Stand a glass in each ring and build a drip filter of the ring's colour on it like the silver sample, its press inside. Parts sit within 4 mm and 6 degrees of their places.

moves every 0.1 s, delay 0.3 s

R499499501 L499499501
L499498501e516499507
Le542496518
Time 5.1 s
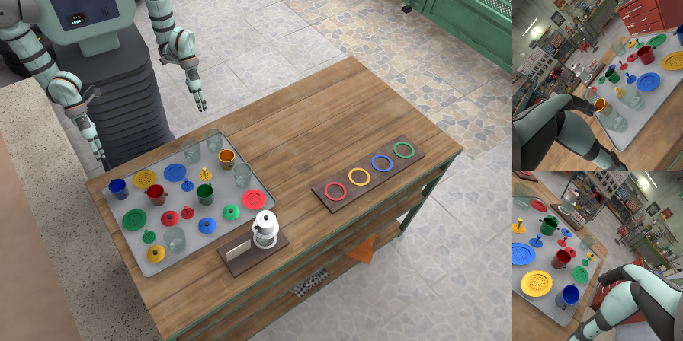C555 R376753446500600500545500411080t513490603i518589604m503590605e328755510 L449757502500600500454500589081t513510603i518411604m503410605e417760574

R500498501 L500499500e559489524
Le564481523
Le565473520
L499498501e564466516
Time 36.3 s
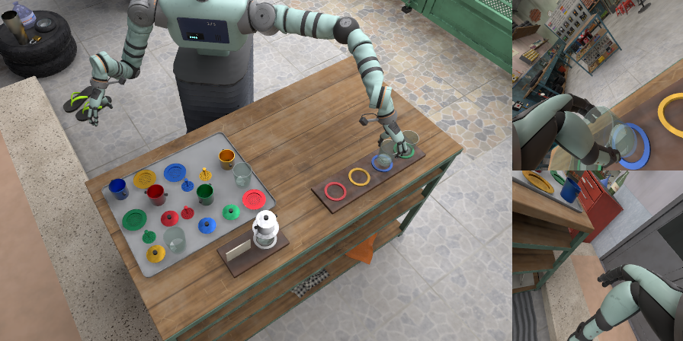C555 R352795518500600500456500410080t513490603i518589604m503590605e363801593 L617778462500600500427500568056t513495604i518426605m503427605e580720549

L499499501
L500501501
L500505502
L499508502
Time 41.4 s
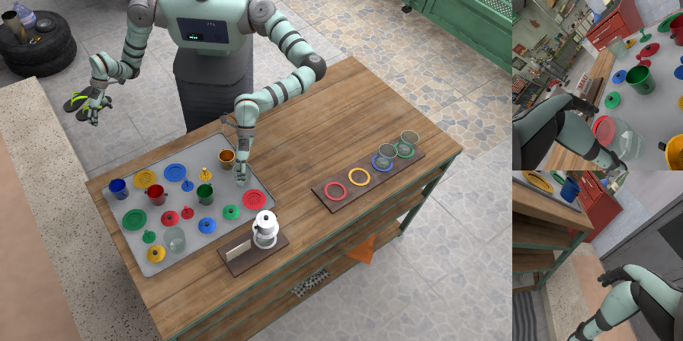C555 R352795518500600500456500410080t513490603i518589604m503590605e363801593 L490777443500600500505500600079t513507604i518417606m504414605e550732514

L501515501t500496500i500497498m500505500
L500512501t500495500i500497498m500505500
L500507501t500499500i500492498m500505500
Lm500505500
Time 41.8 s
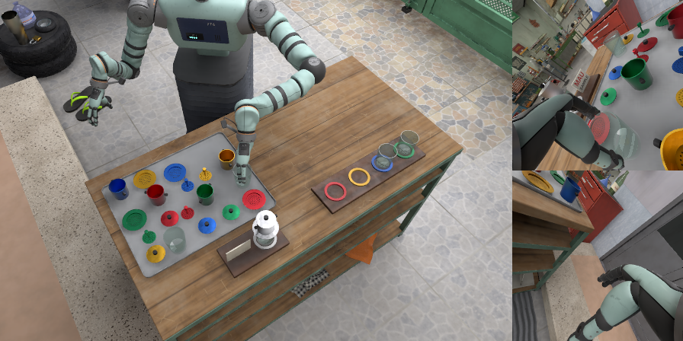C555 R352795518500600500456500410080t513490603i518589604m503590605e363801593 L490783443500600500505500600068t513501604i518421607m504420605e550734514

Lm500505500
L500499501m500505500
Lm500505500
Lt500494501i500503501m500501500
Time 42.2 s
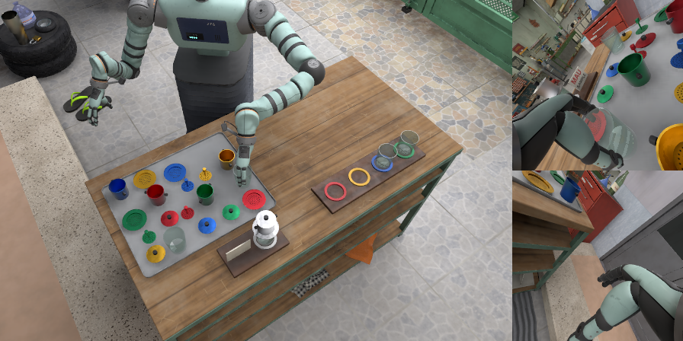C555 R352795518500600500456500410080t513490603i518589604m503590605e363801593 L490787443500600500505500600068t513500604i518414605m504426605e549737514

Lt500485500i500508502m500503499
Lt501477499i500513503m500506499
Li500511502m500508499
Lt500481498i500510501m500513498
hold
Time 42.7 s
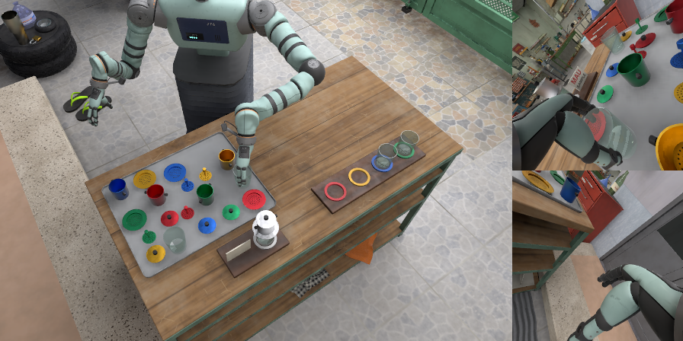C555 R352795518500600500456500410080t513490603i518589604m503590605e363801593 L490787443500600500505500600061t513496605i518418606m504426605e549737514

Lt500480499i499507501
Li499504501
L501498501
L502499501
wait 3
L501495501
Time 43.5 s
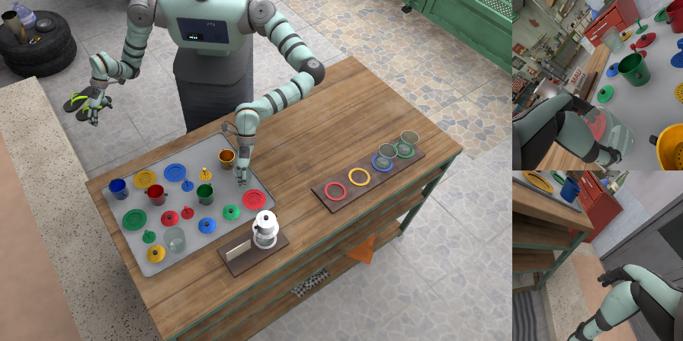C555 R352795518500600500456500410080t513490603i518589604m503590605e363801593 L490787443500600500505500600059t513495605i517421607m503427605e550737514

L503491501
L510484501500498500500
L522479502500495500500
L539482503500492500500
L554488503500488500500
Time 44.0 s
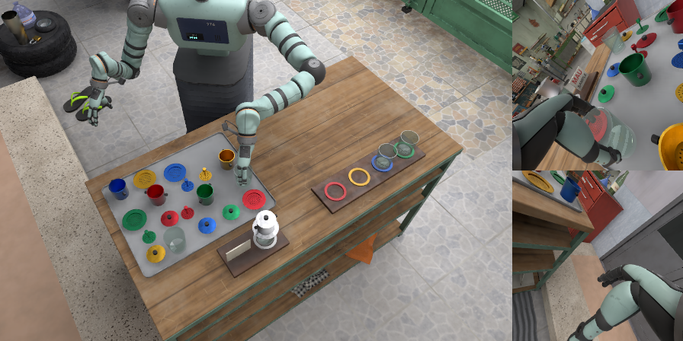C555 R352795518500600500456500410080t513490603i518589604m503590605e363801593 L491785443500600500505500600059t513495605i517421607m503427605e550736514

L563493504500486500500t499480498i500508501m501511499
L566495504500486500500
L567495503500486500500
L567495503500485499500e518489521
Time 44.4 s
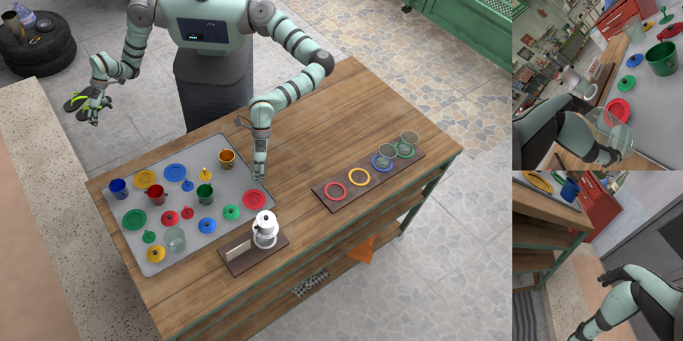C555 R352795518500600500456500410080t513490603i518589604m503590605e363801593 L507779444500600500492500600059t513495605i517421607m503427605e559731520

L566495504500485499500e515489519
L566496504500485499500e512491517
L566496503500485499500
L566495503500485500500i500505500m500512498
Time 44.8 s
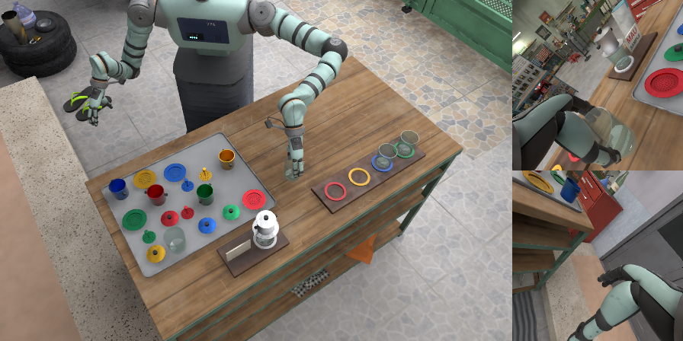C555 R352795518500600500456500410080t513490603i518589604m503590605e363801593 L536778445499600500471500596058t513495605i518422607m504427605e570726531

L566495504500485500500
L564496504500486499500
L554498503500488499500
L543501503500490499500
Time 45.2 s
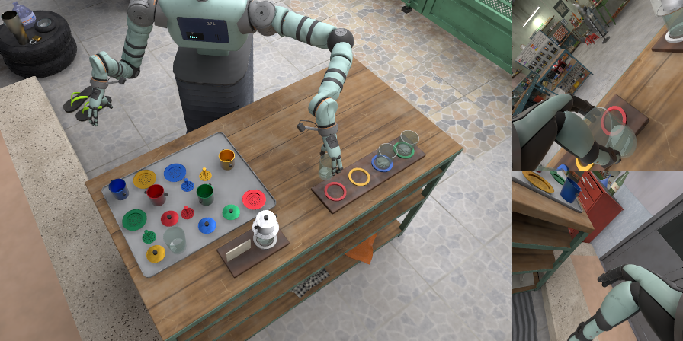C555 R352795518500600500456500410080t513490603i518589604m503590605e363801593 L566777446499600500450499587058t513495605i518423607m504427605e575723538

L526502502499494499500
L510502501
hold
L499498501500500499500
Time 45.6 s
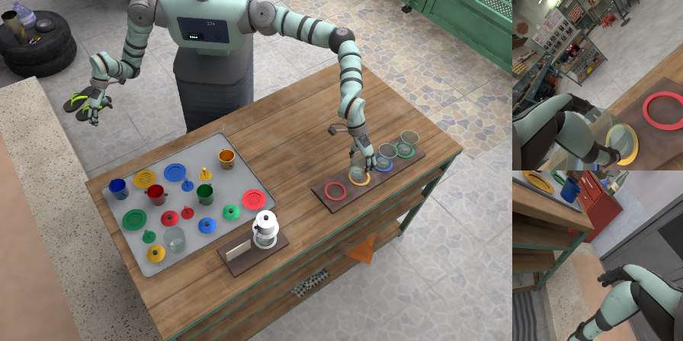C555 R352795518500600500456500410080t513490603i518589604m503590605e363801593 L591777447499600501435499576057t513495605i518424607m504426605e575724540

hold
hold
hold
L498497501
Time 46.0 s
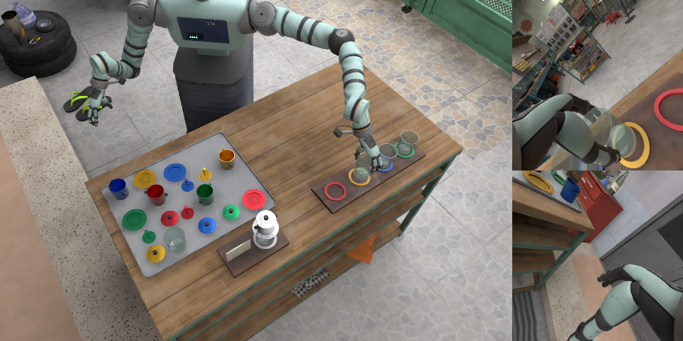C555 R352795518500600500456500410080t513490603i518589604m503590605e363801593 L594778447500600500433500575057t513495605i518424607m504426605e575725539

L497497501
hold
hold
L499497502
hold
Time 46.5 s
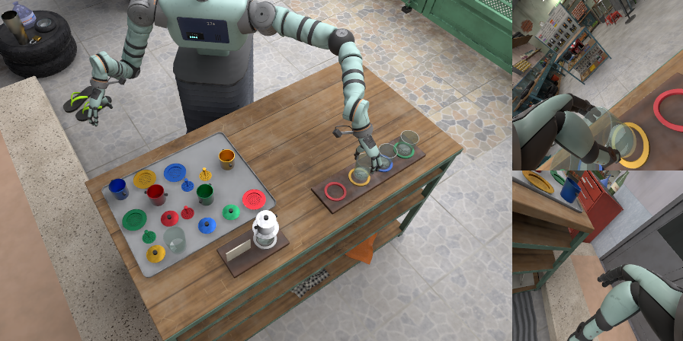C555 R352795518500600500456500410080t513490603i518589604m503590605e363801593 L593778447500600500433500574057t513495605i518424607m504426605e575725539

hold
L499499501
L498501501501500499500
L498505502
L498507502
L499507501
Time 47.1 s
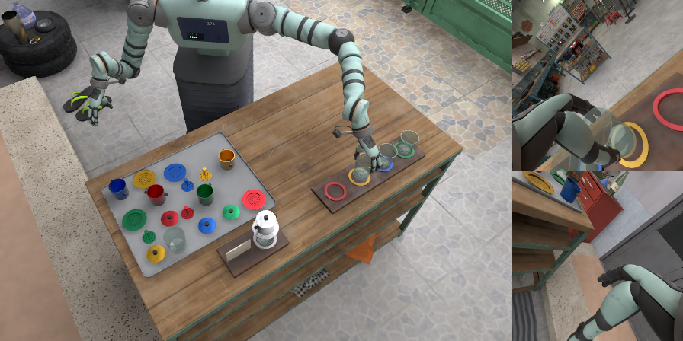C555 R352795518500600500456500410080t513490603i518589604m503590605e363801593 L593779447500600500433500575057t513495605i518424607m504426605e575725539

L499505501
L499502501
L499500501
hold
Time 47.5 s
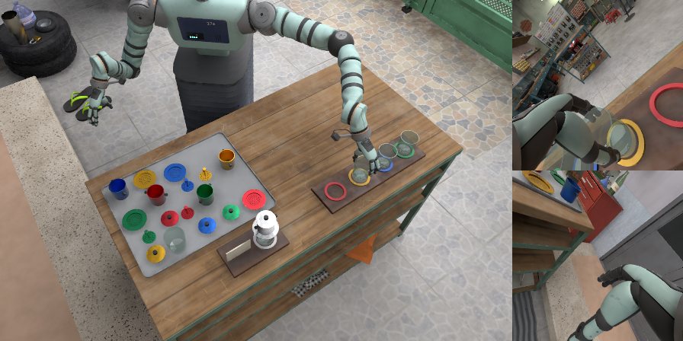C555 R352795518500600500456500410080t513490603i518589604m503590605e363801593 L593783447501600501433500574057t513495605i518424607m504426605e575726539

L499498502
hold
hold
Lt501485499i499502501m500510499
Lt500495500i500501500m500503500
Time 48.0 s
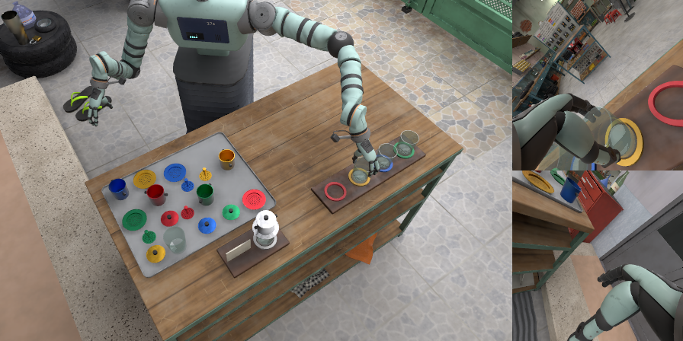C555 R352795518500600500456500410080t513490603i518589604m503590605e363801593 L593784447501600501433500575057t513495605i518424607m504426605e575727539

Lt500501500i500501500m500499500
Li501500500
Lt500501500i500498500m500498500
Lt500502500i500498500m500498500
Lt500507500i500495499m500493500
L499498501t500513499i500492498m500487500
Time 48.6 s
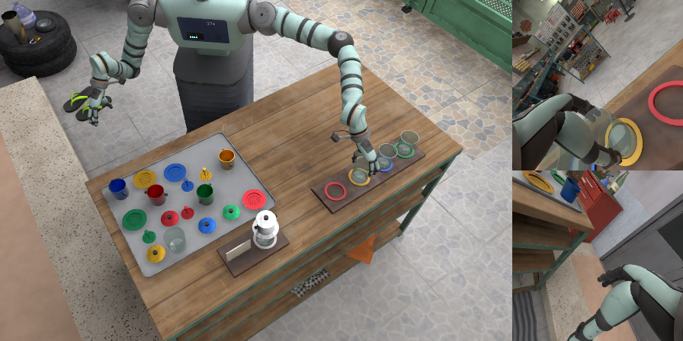C555 R352795518500600500456500410080t513490603i518589604m503590605e363801593 L593784447501600501433500575061t513497605i518422607m503425605e575727539

Li500491498m500488500
hold
hold
hold
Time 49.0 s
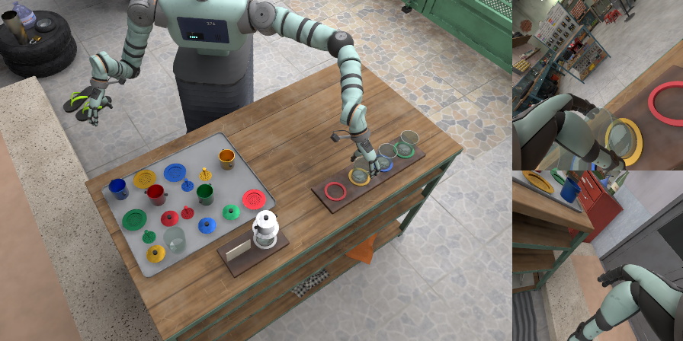C555 R352795518500600500456500410080t513490603i518589604m503590605e363801593 L593784447501600501433500575080t513507604i518415605m503415606e575727539

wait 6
L499497501
L499493501
L499488501
L500479502
L500472501
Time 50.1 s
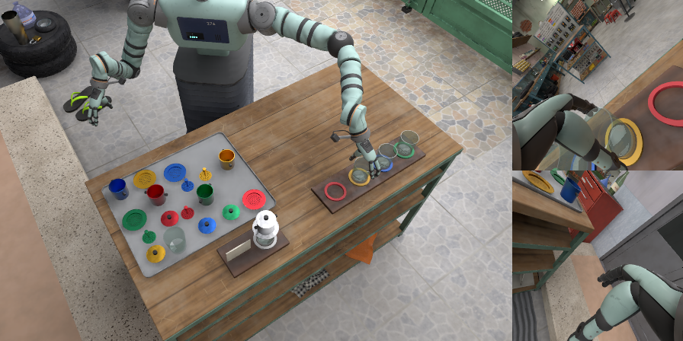C555 R352795518500600500456500410080t513490603i518589604m503590605e363801593 L593784447501600501433500574081t513510603i518412605m503410606e575727539

L499476501
L499484501
hold
hold
